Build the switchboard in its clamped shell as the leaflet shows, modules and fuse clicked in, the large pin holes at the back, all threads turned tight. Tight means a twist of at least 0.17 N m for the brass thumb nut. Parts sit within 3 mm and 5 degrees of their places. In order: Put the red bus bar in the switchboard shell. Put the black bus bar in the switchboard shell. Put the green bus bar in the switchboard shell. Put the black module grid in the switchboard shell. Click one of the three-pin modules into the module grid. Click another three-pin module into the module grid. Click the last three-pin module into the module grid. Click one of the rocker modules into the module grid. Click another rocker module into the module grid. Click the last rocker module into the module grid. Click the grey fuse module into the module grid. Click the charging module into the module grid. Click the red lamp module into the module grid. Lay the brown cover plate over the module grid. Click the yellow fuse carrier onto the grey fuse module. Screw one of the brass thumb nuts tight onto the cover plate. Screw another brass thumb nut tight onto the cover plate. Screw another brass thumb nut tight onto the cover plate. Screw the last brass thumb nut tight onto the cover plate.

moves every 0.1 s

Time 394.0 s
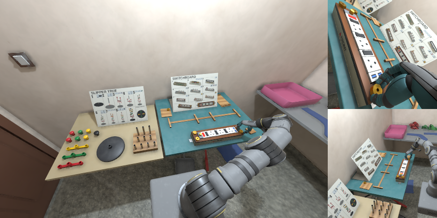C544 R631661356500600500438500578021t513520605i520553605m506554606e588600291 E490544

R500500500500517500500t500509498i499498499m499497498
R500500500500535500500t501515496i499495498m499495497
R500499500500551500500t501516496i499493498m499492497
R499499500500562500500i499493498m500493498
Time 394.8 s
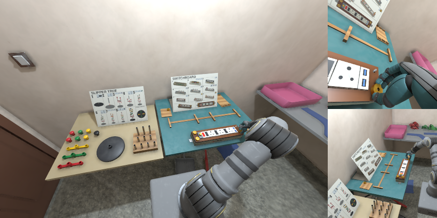C544 R631661356499600499550501587017t512525604i521553605m505554605e572573288 E490544

R500499500501538499500
R500499500501521499500
R500499501500508499500t502510497i498493498m500493497
R499499500499495500500t500504499i499498499m500498499
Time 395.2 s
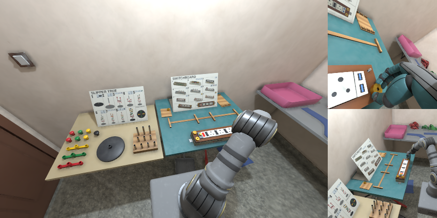C544 R631661356500600501569499572017t513524604i521554605m505554605e563570295 E490544

R499499500499483500500t499500500i500501500m500501500
R499499500499465500500t500499500i500501500m500502500
R499499501500450500500t500498500i500501500m500502500
R500498501501439500500t500497500i500502500m500502500
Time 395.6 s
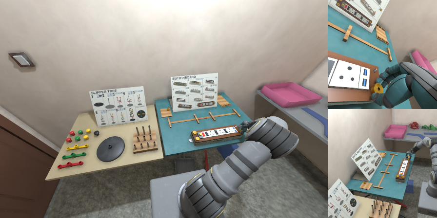C544 R630661356500600499535501594021t512523604i521556606m505557606e572573288 E490544

R501497501502434500500t500497500i500503500m500502500e541538487
R501498500502433500500
R500499501501435501500t500503501i499496500m500496500
R500501499500447501500t500504501i499494500m500494500
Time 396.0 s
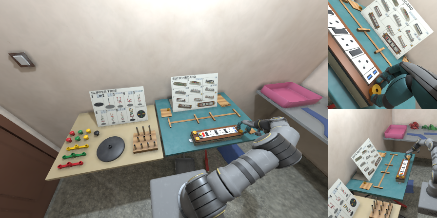C544 R631660356500600500460500591023t513521605i520556606m505557606e585587286 E490544

R500502499500462501500i499494500
R499502499500479500500t500499500i500494500m500494500
R499502500500492500500t500505499i500497499m500498499
R499502500500505500500t500511497i499494498m500496498
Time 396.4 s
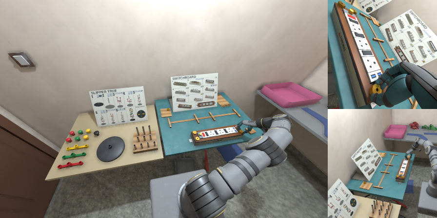C544 R631660356500600501439500579019t513522605i521553606m505552606e588599291 E490544

R500502500500517500500t501518495i498493497m500494497
R499501500500534500500t502519494i498491497m500493497
R499501500499550500500
R499501500499561500500
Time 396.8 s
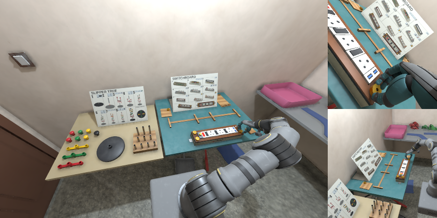C544 R631660356500600500476500597016t512524604i520553605m505552605e585588286 E490544

R499502500500566500500t503516495i499492497
R499502500500567500500t502510498i499495499m500497499
R499503499500565500500t503507498i499496499m500498499
R499502500500553500500
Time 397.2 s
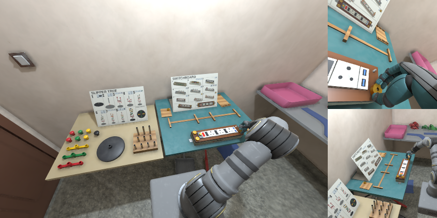C544 R631661356500600499549501587018t512524604i520554606m505554605e572573288 E490544

R499501500501538500500
R499500500501521500500t503510498i499494498m500495498
R499501501500510500500
R499501501t503512497i499492497m500494498
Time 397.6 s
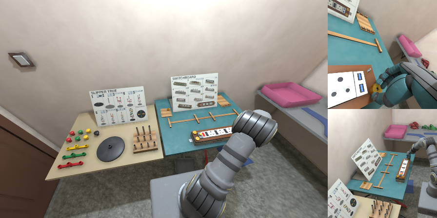C544 R631661356499600501570500571017t513524604i520554606m505553605e563570295 E490544

R499501501t502512497
Rt503513497i499491498m500493498
hold
R499501501500496500500t501506499i499496499m500497499
R499501501500488500500t500499500i500500499m500500499
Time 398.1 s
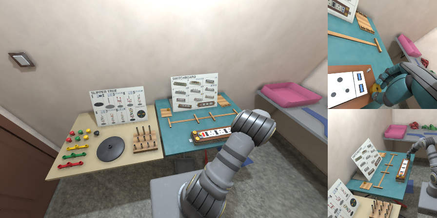C544 R631660356500600500570500572017t513525605i521554606m505553605e563570295 E490544

R499501501500474500500t500499500i500501500m500501500
R499501501500457500500t500498500i500501500m500502500
R499499501500444500500t500498500i500502500m500502500
R500498501501438500500t500497500i499502500m500502500
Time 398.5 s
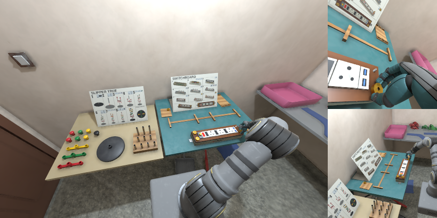C544 R631661356500600499535501594022t513522605i521556606m505556605e574574286 E490544

R500497501502435500500i499503499m500503499
R501498500502435500500
R501499500501442500500t500504500i500494500m500495500
R501501499500455501500t500502500i500496501m500496501
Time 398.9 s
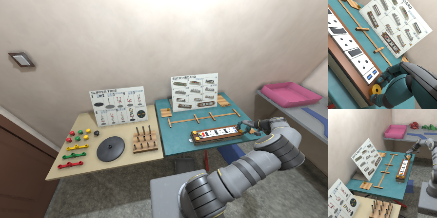C544 R631660356501600500462500593025t513521605i520558605m505558605e586589286 E490544

R499502499500471501500i500496500
R499502499i500493500m500495500
R499502500500499500500t500503499i500497499m500498499
R500501500499510500500t501510498i499495499m500496498
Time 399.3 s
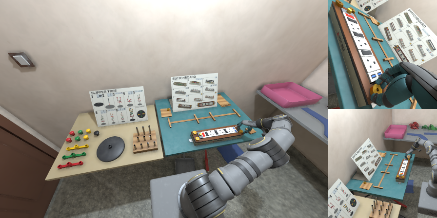C544 R631661356500600501441499581019t513522605i521552606m505554606e588598290 E490544

R500500500499525500500t501517495i498494497m500494497
R500500500500542500500t502518495i498492498m500492497
R500500500500555500500i499492497
R499500500500562500500
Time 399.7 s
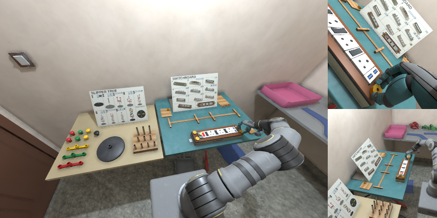C544 R631661356500600500478500598017t513524604i520552606m506553605e585585284 E490544

R500501500500564500500
R499501499499565500500
R499501499500558500500
R500500500500545499500
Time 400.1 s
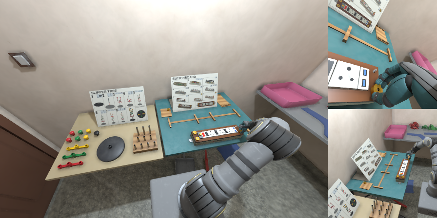C544 R631661356499600500550501587017t512525604i521552605m506554605e571572288 E490544

R500500500501528499500m499490496
R500500500500514499500
R500500500499501500500t501508498i499496499m500495498
R500500500499490500500t499500500i500501500m501500500
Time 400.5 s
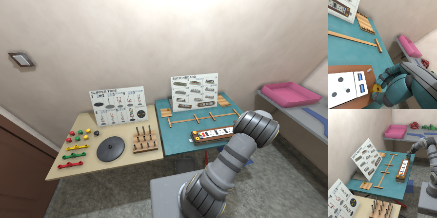C544 R631661356500600501569500572017t513525604i521553605m505554605e564570294 E490544

R499500500499475500500t500499500m500501500
R499500500500458500500t499498500i500501500m500502500e537512470
R500499501500444500500t499498500i500501500m500502500
R500498501501437500500t499497500i500502500m500502500
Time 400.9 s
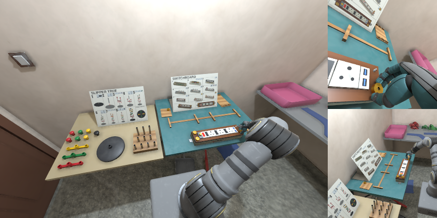C544 R631661356499600499536502593022t513522605i521556606m506557606e574574286 E490544

R501497501502435500500t500497500i500503500m500503500
R501498501502435500500
R501499500502442500500t500506500i499493500m500494500
R500501499501455500500t500506500i499493500m500494500
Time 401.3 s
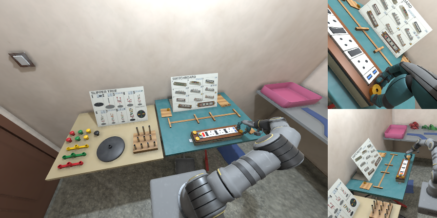C544 R631661356500600500463500593025t512521605i521557606m506559606e586589286 E490544

R499501499500471501500i499493500
R499502499500485501500t500500499i499498499m500494499
R499502500500498500500t500504499i499495499m499497499
R500501500500510500500t501511497i499492497m499495498
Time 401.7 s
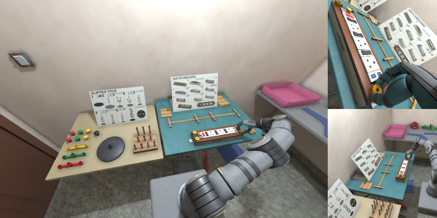C544 R631661356500600501441499581019t512522605i520554606m506553606e588598289 E490544

R500501499499525500500t502518495i498490497m499494497
R500501500499542500500t502519495i498490497m500493497
R500501500500555500500i498490497
R499501500500562500500
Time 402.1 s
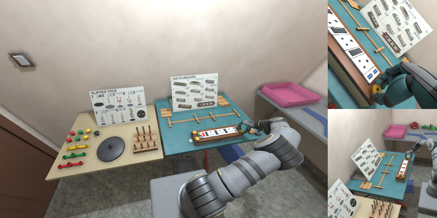C544 R631661356500600500478500598016t511524604i520552606m505552605e584585285 E490544

R499501499500564500500t504517495
R499502499499565500500
R499502499500558500500
R499501500501545500500
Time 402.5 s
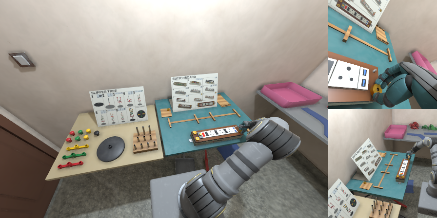C544 R631661356499600499550501587016t510525604i521553606m505553605e571572289 E490544

R500501500501529499500
hold
Rt505515495i497488496m499492497
Rt505511497i498490497m499494498
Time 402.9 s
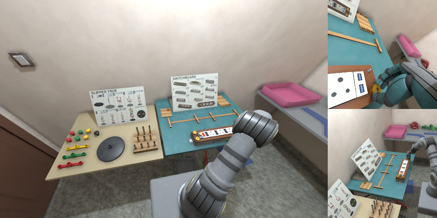C544 R631661356500600501570499572015t511526604i521553606m505553605e564570294 E490544

Rt504505499i498493498m500497499
Rt501502499i499495498
R498503501499499501500t500503499
R498503501499492501500t500501500i499498499m500501500
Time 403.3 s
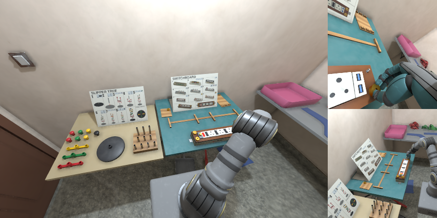C544 R631660356500600501570499571011t513529603i520552605m505551605e564570295 E490544

R498502501499482501500t500495501i499503500m500505500
R498503500499464501500t500491501i500507500m500507500
R498502500500448500500t500490502i500506500m500507501
R499501500501437500500t499488502i500505500
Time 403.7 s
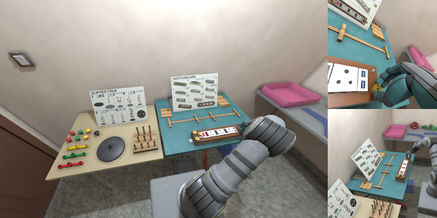C544 R631660356500600499542501591016t513529602i520557605m505558605e573573287 E490544

R501501500502433500500t499486502i500502500
R502500501502432500500t499488501
R501499500502434501500t500504500i500497500m500497500
R500500499501446501500i500495500m500494500
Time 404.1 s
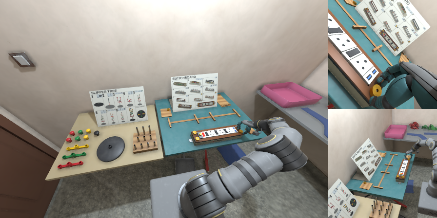C544 R631661356500600500466500594031t512516605i520559605m505559606e586588285 E490544

R500501499500462501500i500495500
R500501499500479500500t500506500i500494500m500494500
R499501500t500500499i500495500m500494500
R499501500500504500500t500503499i500498499m500498499
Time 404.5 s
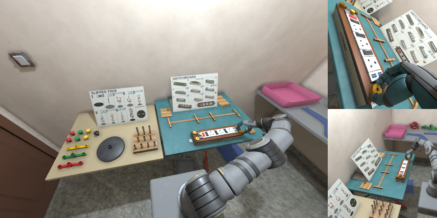C544 R631661356500600500437500577019t513522605i520554606m505553606e589601290 E490544

R499501500500517500500t500509497i499496498m500496497
R500500500500535500500t501516496i499495498m500494497
R500500500500551500500t502518495i499493498m500492497
R499500500500562500500
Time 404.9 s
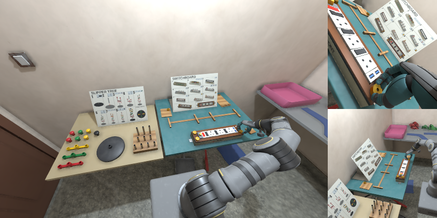C544 R631661356500600500465500594018t513523604i520553605m505553605e587589285 E490544

R499500500500567500500
R499501499499568500500
R499502499499565500500
R500501499500553500500
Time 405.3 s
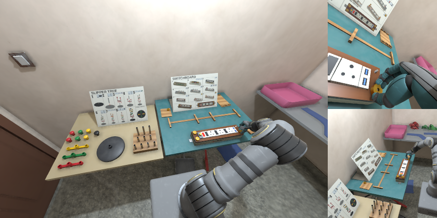C544 R631661356499600499542501591017t512524604i521553605m506554606e574573286 E490544

R500500500501538499500
R500500500501522499500t503514496i498493498m499490496
R500500500500509499500t502511497i499495498m499492497
R500500500499495500500t500504499i500498499m500497499
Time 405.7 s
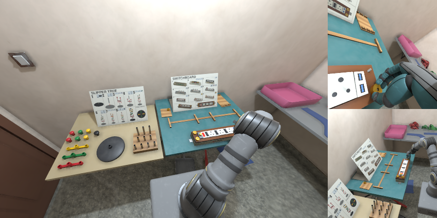C544 R631661356500600501570500571017t513525604i520553605m505554606e564570294 E490544

R500500500499483500500t499500500i501500500m500501500
R499500500499464500500t499499500i500501500m501502500e533509472
R499499501500448500500t499498500i500502500m500502500
R500499501501437500500t499497500i499502500m500502500
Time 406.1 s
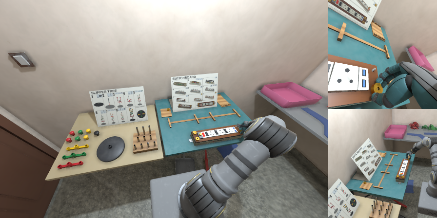C544 R631661356500600499543502590021t512523604i521556605m506557606e573573287 E490544

R501497501502433500500t500497500i500502500m500502500
R501497501502432500500t500499500i500502500m500502500
R501498501502434500500t501503500i499497500m500495499
R500501499501446501500t501505500i499494500m500493499
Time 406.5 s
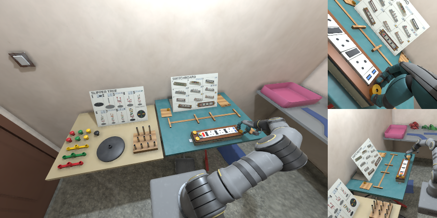C544 R631660356500600500467500594024t512521604i521557605m506558606e586588285 E490544

R500502499500461501500
R499502498500478500500t500499500i500494500m500494500
R499502499500491500500t500502499i500498499m500498499
R499502499500504500500t500506498i499496498m500497498
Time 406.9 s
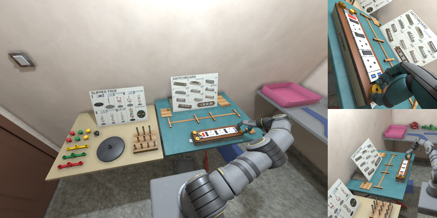C544 R631661356500600501438499578018t513523604i521553606m506552606e589600290 E490544

R500502499499516500500
R500501500499535500500i499497499
R500501500500551500500
R499501499500562500500
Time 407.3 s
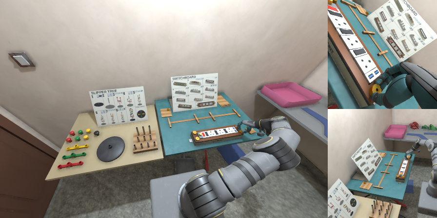C544 R631661357500600500467500594017t512524604i520553605m506552604e586589285 E490544

R499502499500566500500m500498500
R498502499499567500500
R498503499500564500500
R499502499500553500500
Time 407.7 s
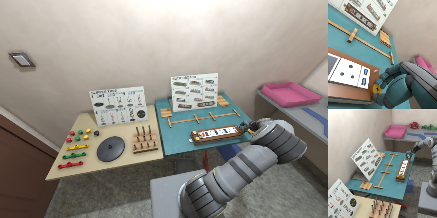C544 R631661356500600499542501591016t511525603i520553605m506553605e574573286 E490544

R499501500501538500500t504505500
R499501501500521500500
R499501501
hold
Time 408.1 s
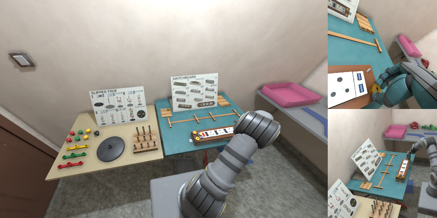C544 R631661356500600501570500571016t512525604i520554605m506553605e564570294 E490544

hold
hold
R498502501499492500500t502503499
R498501501499482500500t501501500i500499500m500499500
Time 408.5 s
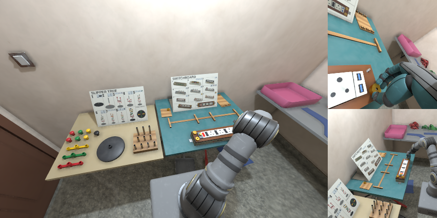C544 R631661356500600500569500572016t513525604i520554605m506553605e564570294 E490544

R498502501499463500500t500499500i500501500m500501500
R498501502500447500500t499498500i500501500
R498500502501436501500t499498500i500501500m500502500
R499499502502432501500t500497500i500501500m500502500
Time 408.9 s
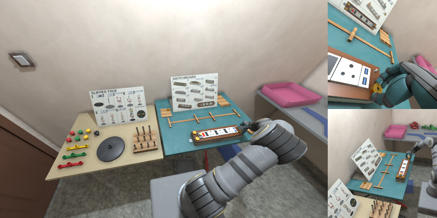C544 R631661356500600499525501597021t512523604i520556606m506555606e577576284 E490544

R500498501502431500500t500497500i500503500m500503500
R501498500502434500500t501500500i500496499m500499499
R501500499501446500500t500501500i500494500m500499500
R500502499500461501500t500501500m500499500
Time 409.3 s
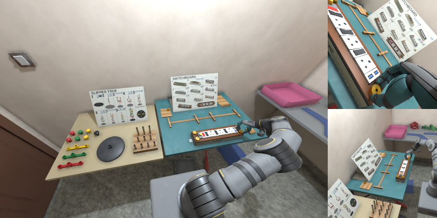C544 R631660356500600501451500587022t513521604i521554605m506556605e588594286 E490544

R499502499500478500500i499495500
R499502499499491500500t500504499i499498499m500498499
R500501499499504500500t500508498i499497498m500496498
R500501500500517500500t501509498i499496498
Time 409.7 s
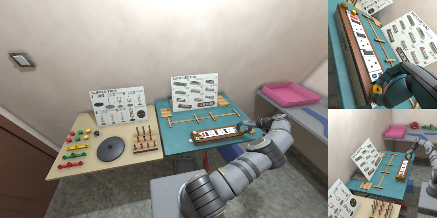C544 R631661356500600500437500578019t513523604i520554605m506555605e589601290 E490544

R500500500500535500500t501509498i499494498m500496499
R500500500500552500500t501510498m499496499
R499500500500563500500i499493498m499496499e472440483
R499500499500567500500t501512497m499495499
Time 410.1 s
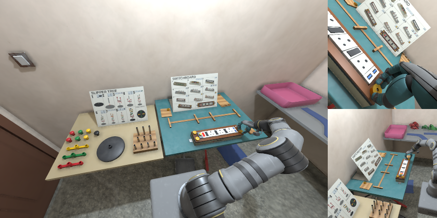C544 R631661356500600500484500599017t512524604i520553605m505553604e585584282 E490544

R499501499499568500500t502513497
R500502499499565500500
R500501500500553499500i498493498m500494498
R500500500501538499500t503512497i498491498
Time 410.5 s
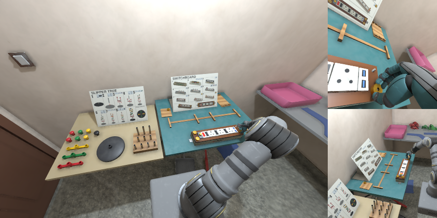C544 R631661356499600499556501583016t512525604i521553605m505554605e570571289 E490544

R500500500501522499500t503513496i498490497m500493497
hold
Rt502510497i498492497m501495498
Rt501504499i499497499m501497499
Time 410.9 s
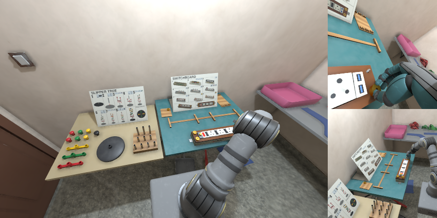C544 R631660356500600501571499570010t513529603i521550605m505553604e564570294 E490544

Rt501506498i499496499
R499503501
Rt500508498i498495499m500495498
Rt500509497
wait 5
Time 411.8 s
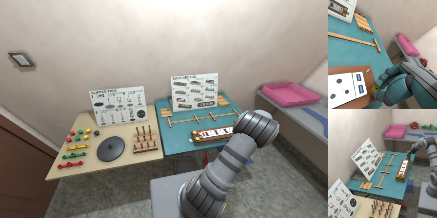C544 R631660356500600501571499570010t513529603i520550605m505553605e564570294 E490544

hold
hold
R499503501498491500500t501510496i499494498
R499503501498481500500t501506498i499497499m500497499
R498503501498466501500t500498500i500504500m500502500
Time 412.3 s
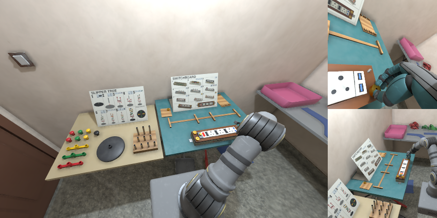C544 R631660356500600501563499578010t513529603i520550605m505553605e566570292 E490544

R498503500499454501500t500491501i500508500m500506500
R499502500500445500500t500490502i500509501m501507501
R500502501501443500500t500488502i500510502
R501502501501452500500i500507501m501504501
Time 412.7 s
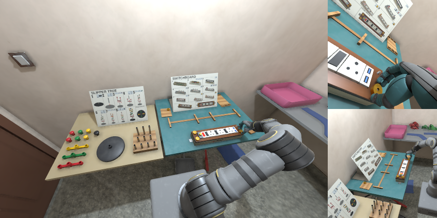C544 R631661356500600500508500600028t513519605i520560606m506559606e580577282 E490544

R501503500501464500500t500498500i500501500m500501500
R500503500501479500500t500501500
Rm500499500
R499501500500496500500m500499500
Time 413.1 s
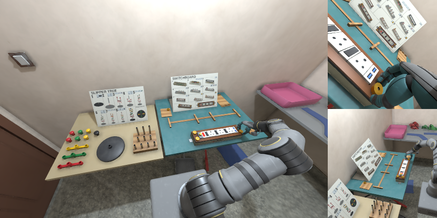C544 R631662356500600500483500599029t513519605i520560605m506560606e585585281 E490544

Rt500504500i500497500m500497500
Rt500506500i500495500m500494500
Ri500495500
Rt500505500i500494500m500494500
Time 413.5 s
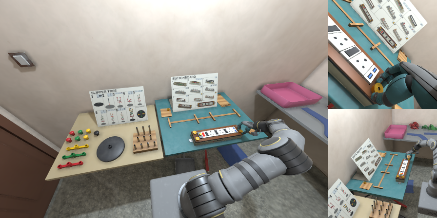C544 R631662356500600500482500598020t513523605i520556606m506556606e585585281 E490544

Rt500502499i500499499m500498499
Rt501512496i499495498m499494497
Rt502522492i498490497m499490495
Rt503529488i498486496m499486494
R500499501500502500500
R499499501500508500500i498486495
R499499501500516500500
